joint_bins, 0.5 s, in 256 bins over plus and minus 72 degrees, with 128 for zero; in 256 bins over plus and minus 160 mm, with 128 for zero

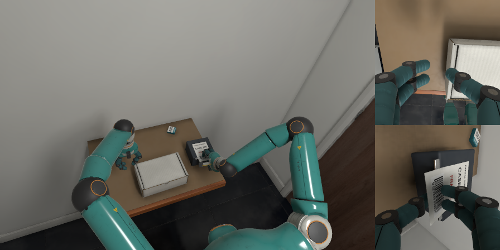R joints 133 52 -126 126 43 -60 126, 538 -139 84, 71 -5 -70, 70 -6 71, 10, tips 0 -14 145, 12 13 146, -12 13 146. L joints 129 57 -116 75 -57 74 -57, 585 226 141, 0 1 -100, 0 -100 -1, 22, tips 0 20 145, 12 -18 147, -12 -19 147. Torso joints 443. Base. Camera -16 293 1067, 59 -32 -74, -38 -92 10

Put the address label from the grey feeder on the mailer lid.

128 128 128 128 128 128 128 0 128 132 129 128 123 129 128 123 129 128 128 128 128 128 128 128 45 128 128 128 128 128 128 128 128 128 128 128 128 128
